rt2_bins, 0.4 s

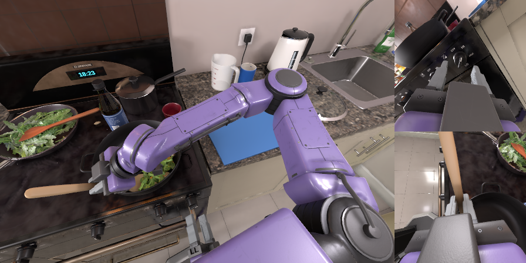R 382 121 1035, 25 71 -66, 96 -10 25, 16. L 238 -89 848, 99 -17 0, -11 -63 -77, 56. Base. Head -26 50. Camera 119 -33 1446, 58 -28 -77, -44 -90 0

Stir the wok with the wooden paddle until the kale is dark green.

0 151 83 131 119 132 138 255 128 128 128 128 128 128 103 128 128 128 128 128
